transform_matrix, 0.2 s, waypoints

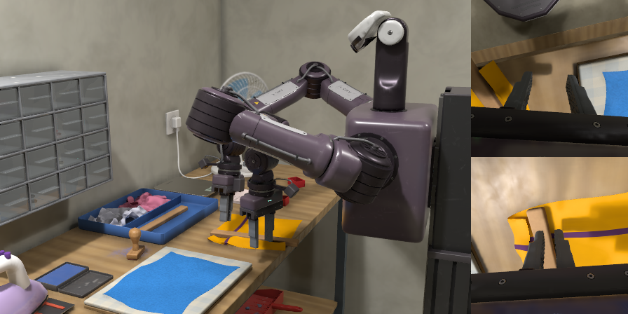R 495 -76 870, 1 21 -98, -6 -98 -21, 13. L 334 68 882, 0 0 -100, 35 94 0, 45. Base. Camera -99 1254 1405, 38 -89 -24, -92 -39 -1
right matrix: 0.998 -0.060 0.007 0.495 -0.060 -0.976 0.209 -0.076 -0.005 -0.209 -0.978 0.870; gripper: 0.013
left matrix: -0.938 0.346 0.001 0.334 0.346 0.938 -0.003 0.068 -0.002 -0.003 -1.000 0.882; gripper: 0.045
base: 0.000 0.000 0.000

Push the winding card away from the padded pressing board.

right matrix: 0.999 -0.051 0.007 0.491 -0.052 -0.978 0.201 -0.075 -0.003 -0.201 -0.980 0.870; gripper: 0.016
left matrix: -0.938 0.346 0.001 0.333 0.346 0.938 -0.004 0.068 -0.003 -0.003 -1.000 0.882
